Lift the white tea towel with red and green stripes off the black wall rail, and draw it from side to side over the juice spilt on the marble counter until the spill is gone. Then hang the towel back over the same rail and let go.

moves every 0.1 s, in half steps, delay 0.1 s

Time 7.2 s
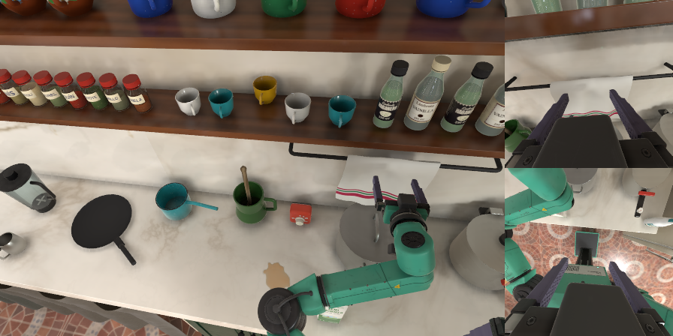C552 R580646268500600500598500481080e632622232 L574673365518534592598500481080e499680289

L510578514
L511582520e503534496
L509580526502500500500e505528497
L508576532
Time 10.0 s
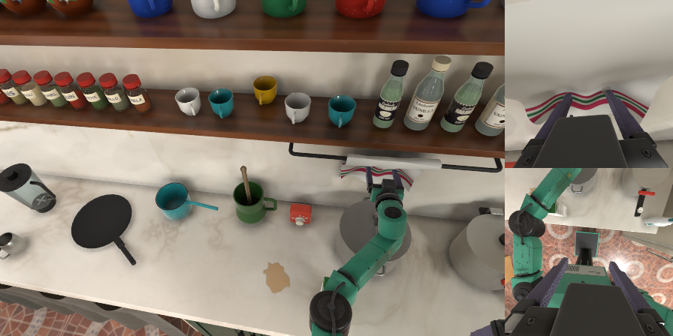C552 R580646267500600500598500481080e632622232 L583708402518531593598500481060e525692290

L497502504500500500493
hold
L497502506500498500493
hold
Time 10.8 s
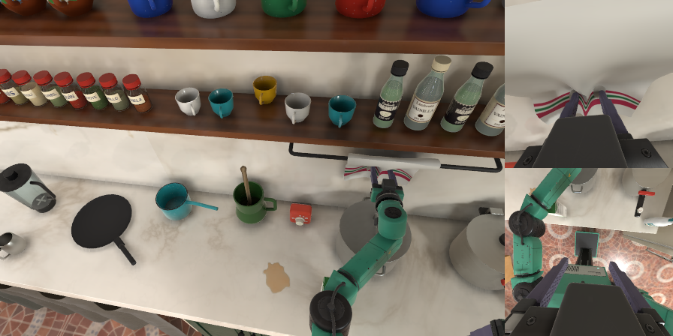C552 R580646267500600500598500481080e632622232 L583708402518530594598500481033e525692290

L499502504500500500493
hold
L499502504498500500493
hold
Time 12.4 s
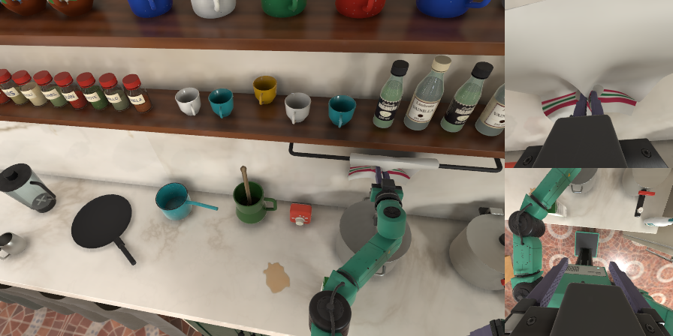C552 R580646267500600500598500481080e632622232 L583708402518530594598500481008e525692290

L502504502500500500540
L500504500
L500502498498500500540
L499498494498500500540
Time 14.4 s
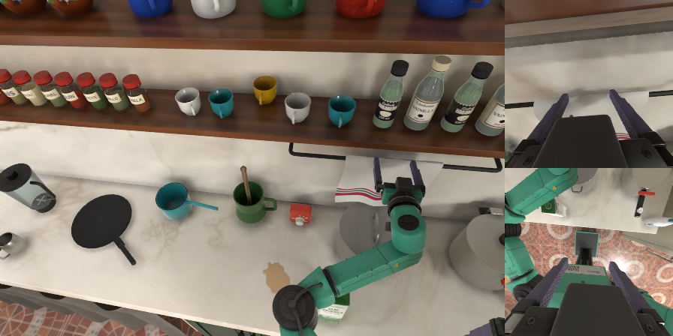C552 R580646268500600500598500481080e632622232 L579673384518521596598500481080e506683291

L513510563
L511512551
L506512536
L501516514
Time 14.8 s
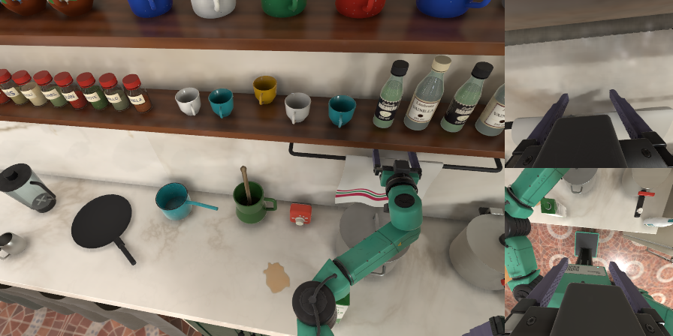C552 R581646268500600500598500481080e632622232 L582676397518521596598500481080e516682292

L500518500
L499512496
L499506496
hold
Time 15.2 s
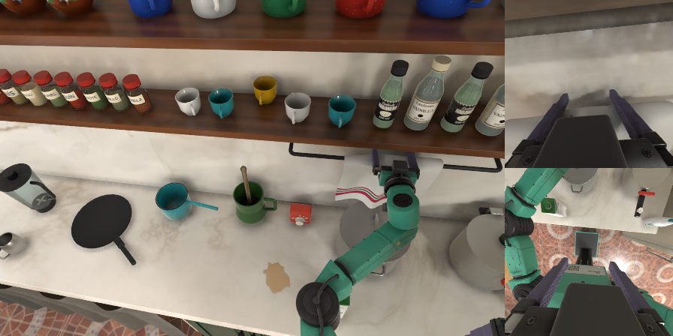C552 R580646268500600500598500481080e632622232 L582678398518520596598500481080e518683292

hold
hold
hold
hold
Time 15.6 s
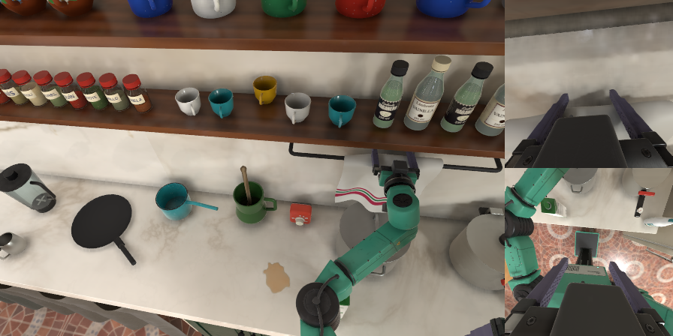C552 R581646268500600500598500481080e632622232 L582678398519521596598500481080e518683292

hold
hold
hold
hold
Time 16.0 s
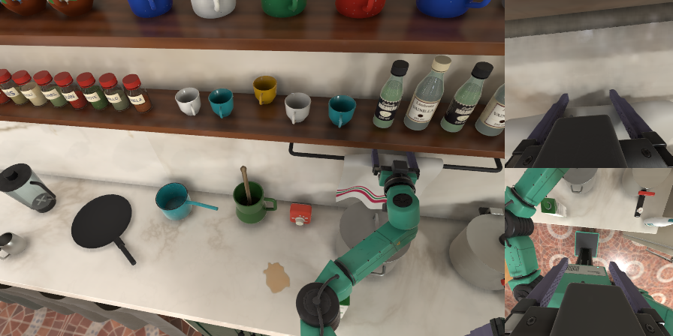C552 R581646268500600500598500481080e632622232 L582678398519521596598500481080e518683292

hold
hold
hold
hold
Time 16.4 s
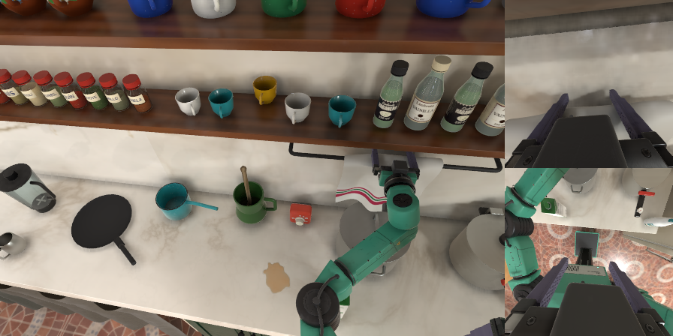C552 R581646268500600500598500481080e632622232 L582678398519521596598500481080e518683292

hold
hold
hold
hold
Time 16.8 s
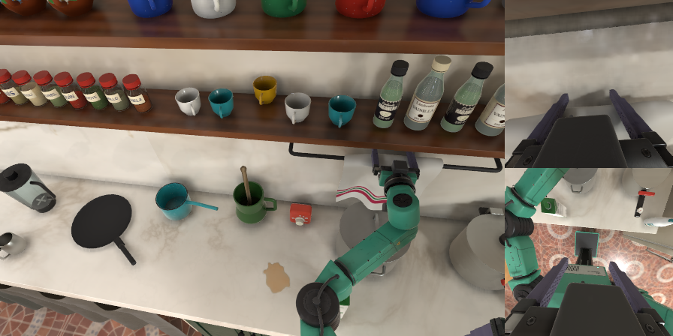C552 R581646268500600500598500481080e632622232 L582678398519521596598500481080e518683292

hold
hold
hold
hold
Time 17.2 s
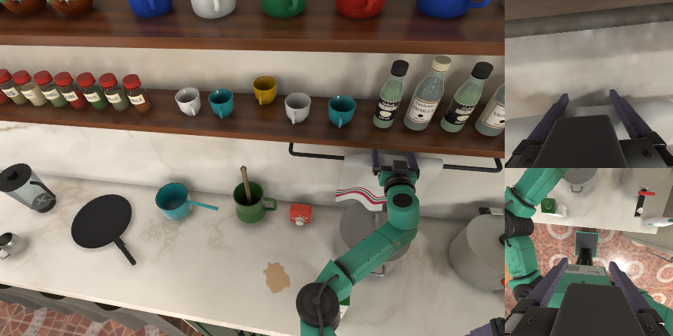C552 R581646268500600500598500481080e632622232 L582678398519521596598500481080e518683292

hold
hold
hold
hold
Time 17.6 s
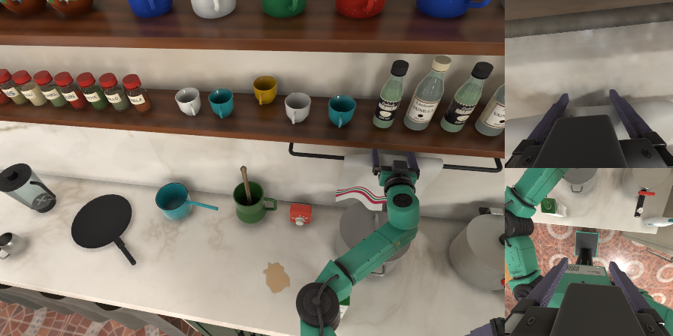C552 R581646268500600500598500481080e632622232 L582678398519521596598500481080e518683292

hold
hold
L497502485
L495500473e476498500
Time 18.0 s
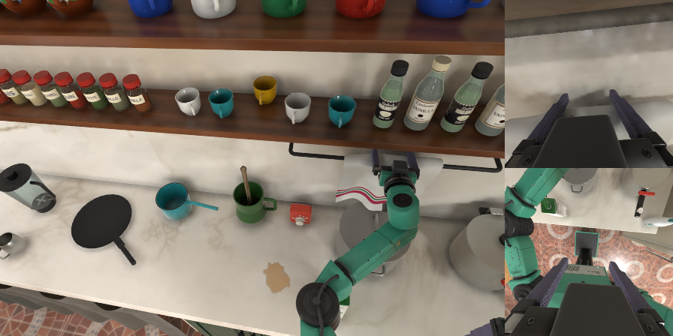C552 R581646268500600500598500481080e632622232 L582678398518521596598500481080e518683292

L493496462
L492496458
L492496458
L492496458
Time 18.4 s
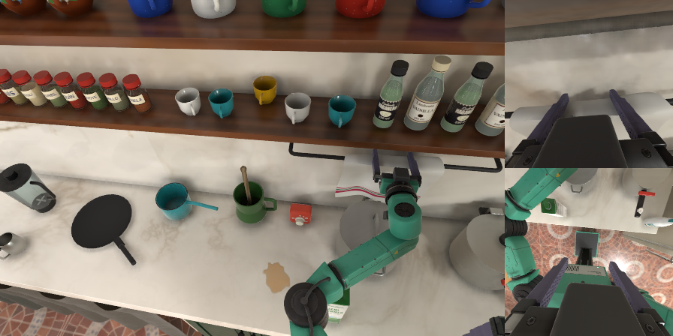C552 R581646268500600500598500481080e633621232 L581677390519520596598500481080e512683291

L490496453496498501500
L491502448491498502500
L489514437487500502500
L488530433483500503500e469504492
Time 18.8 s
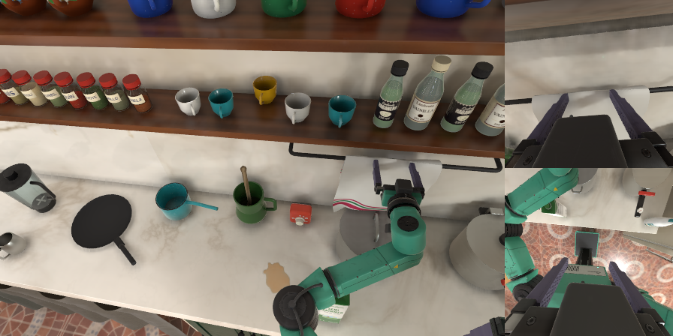C552 R581646268500600500598500481080e633621232 L579677380518524595598500481080e506684291

L492558456481500503500e481508494
L495584481479500504500e494516497
L499596496479500504500e502520498
R502500500 L502596502481498505500
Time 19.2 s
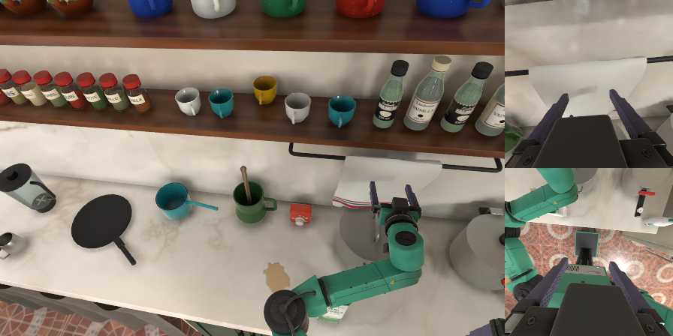C552 R580646268500600500598500481080e632622232 L577691372518538591598500481080e501686289

L504592511481500503500
L506584521483500503500
L506564536489500502500
L507544548494500501500
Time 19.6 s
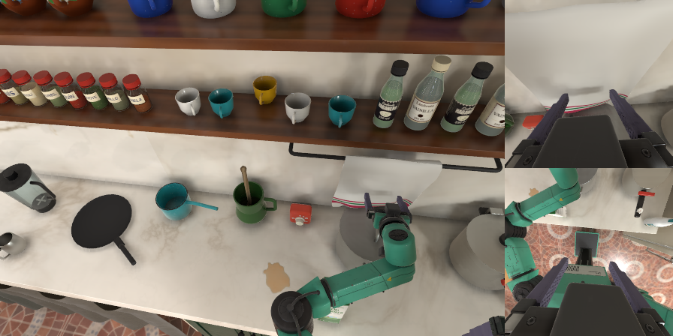C552 R581646268500600500598500481080e632622232 L578711377516550585598500482080e504692289

L510528557
L513518561
L513512561e560488505
L510506555
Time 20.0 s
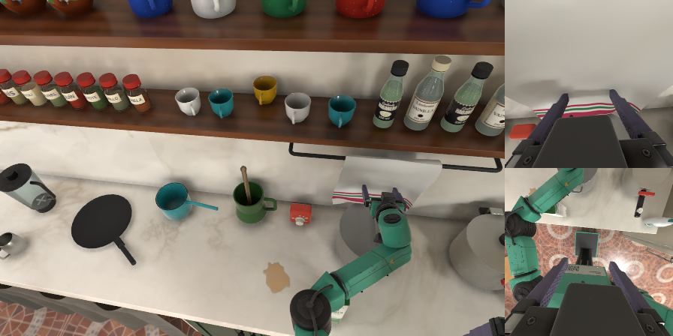C552 R580646268500600500598500481080e632621232 L581718390516552584598500482080e515693290

L505500538
L504496521
L502496513
L502496513
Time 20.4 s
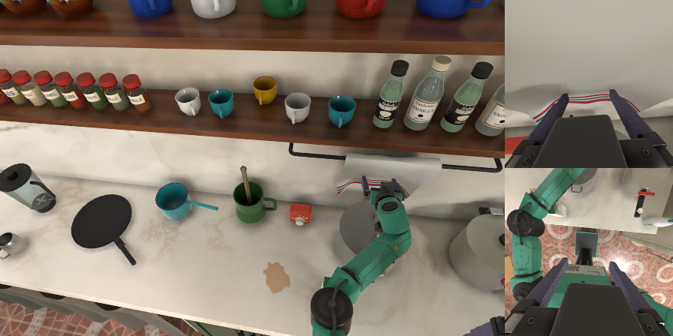C552 R581646268500600500598500481080e632621232 L582719399516552584598500482080e525690290

L501496514
L502496513
hold
hold
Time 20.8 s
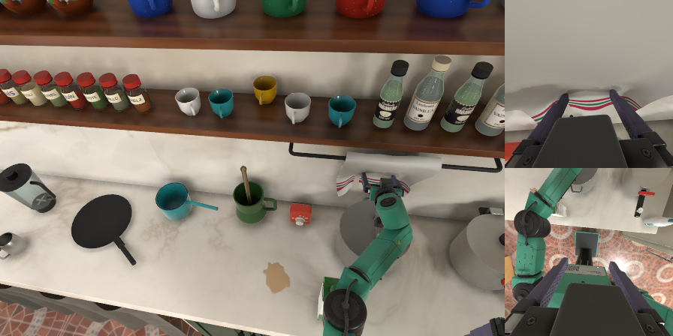C552 R581646268500600500598500481080e633621232 L583718401516551584598500481080e532689289

hold
hold
hold
hold
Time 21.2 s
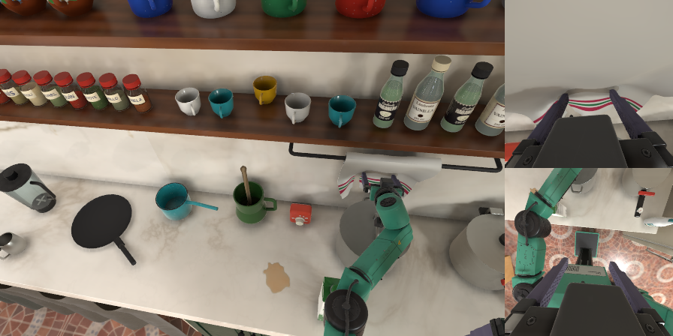C552 R580646268500600500598500481080e632622232 L583718401516551584598500481080e532689289

hold
hold
hold
hold
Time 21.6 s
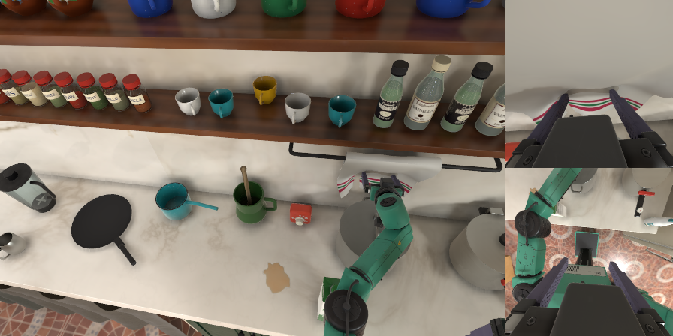C552 R581646268500600500598500481080e632622232 L583718401516551584598500481080e532689289

hold
hold
hold
hold
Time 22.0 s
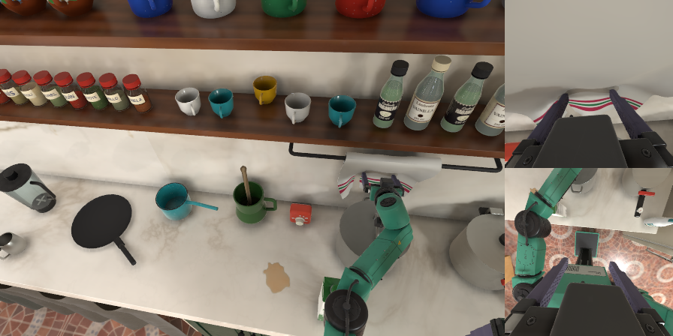C552 R581646268500600500598500481080e632622232 L583718401516551584598500481080e532689289

hold
hold
hold
hold
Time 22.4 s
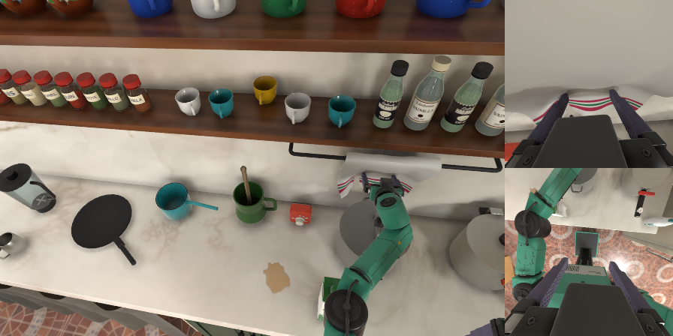C552 R581646268500600500598500481080e633622232 L583718401516551584598500481080e532689289

hold
hold
L499500504500500500493
hold
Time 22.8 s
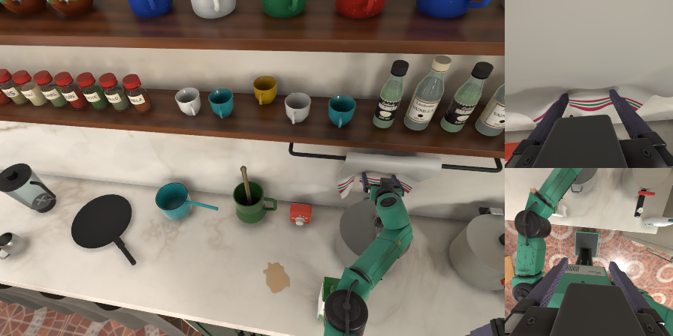C552 R580646268500600500598500481080e633622232 L583718401516551584598500481080e532689289

L499500506
L501500506500500500493
hold
L499502506500500500493
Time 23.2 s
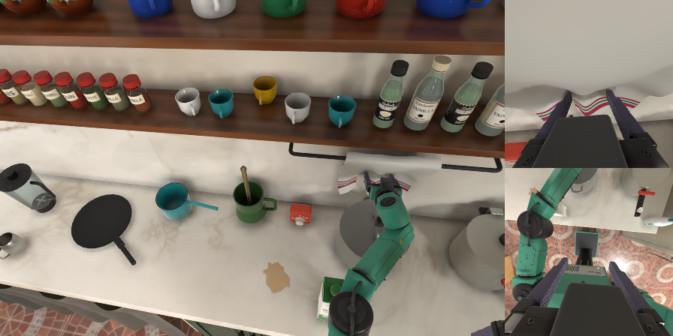C552 R580646267500600500598500481080e632622232 L583718401516552584598500481067e535689289

hold
L499502506502500500493
hold
L499502506500500500493
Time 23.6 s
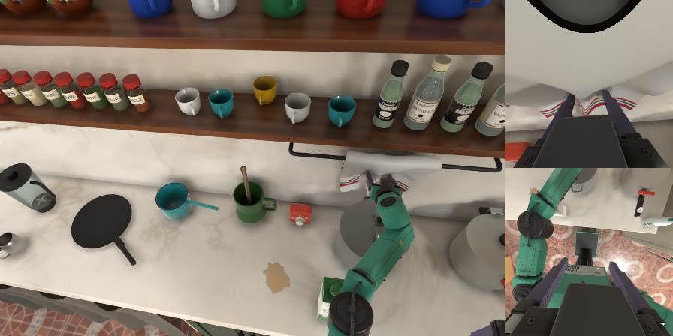C552 R580646267500600500598500481080e632622232 L583718401516551584598500481053e535689288

hold
L499500506500500500493
hold
L499500506500500500493
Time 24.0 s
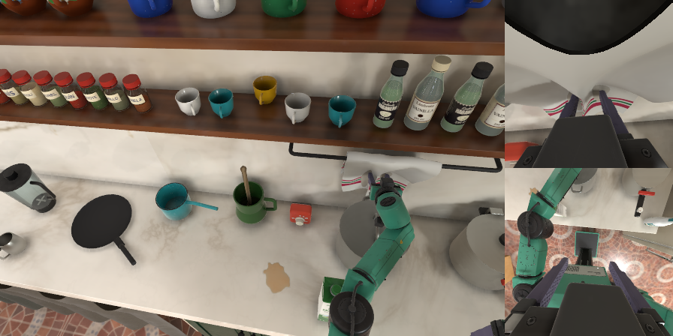C552 R580646267500600500598500481080e632622232 L583718401516552584598500481040e535689288

hold
L499502506502500498493
hold
L499502506500500500493
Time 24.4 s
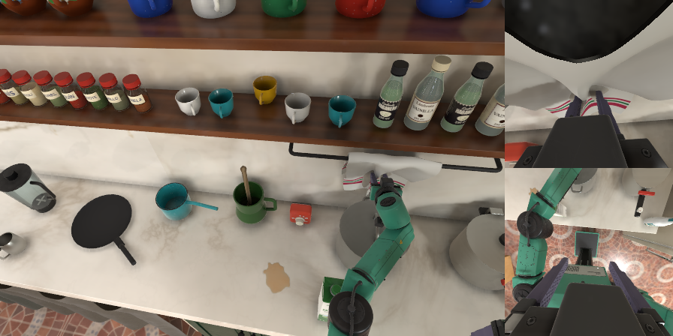C552 R581646267500600500598500481080e632622232 L583718401516551584598500481027e535689289

hold
L499500506500500500493
hold
L499502506502500500495
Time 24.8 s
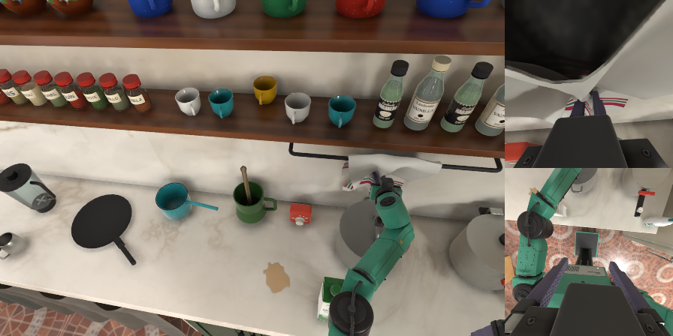C552 R580646267500600500598500481080e632622232 L583718401516552584598500481014e535689289

hold
L501500506500500500497
hold
L503500505500500500497
